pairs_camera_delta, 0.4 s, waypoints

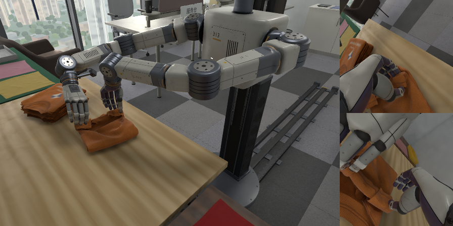R -341 26 906, -2 97 26, 60 22 -77, 36, tips 15 21 124, 21 72 125, 4 72 125, -13 72 122, -28 74 109. L -213 -21 973, 9 91 40, 46 32 -83, 35, tips 15 -22 124, 21 -72 125, 4 -72 125, -13 -72 122, -28 -74 109. Base. Camera 1387, 0 -84 -55

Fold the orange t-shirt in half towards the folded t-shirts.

R: position x=-1 y=+3 z=-2 rotation rx=+10.9 ry=+0.8 rz=+3.6 grip=+1 thumb thumb_x=+0 thumb_y=+0 thumb_z=+0 index index_x=+0 index_y=+0 index_z=+0 middle middle_x=+0 middle_y=+0 middle_z=+0 ring ring_x=+0 ring_y=+0 ring_z=+0 little little_x=+0 little_y=+0 little_z=+0 | L: position x=-1 y=+3 z=-12 rotation rx=+10.1 ry=-0.4 rz=+5.1 grip=-1 thumb thumb_x=+0 thumb_y=+0 thumb_z=+1 index index_x=+0 index_y=+0 index_z=+0 middle middle_x=+0 middle_y=+1 middle_z=+0 ring ring_x=+0 ring_y=-1 ring_z=+0 little little_x=+0 little_y=+0 little_z=+0 | base forward=+0 left=+0 turn_left=+0.0
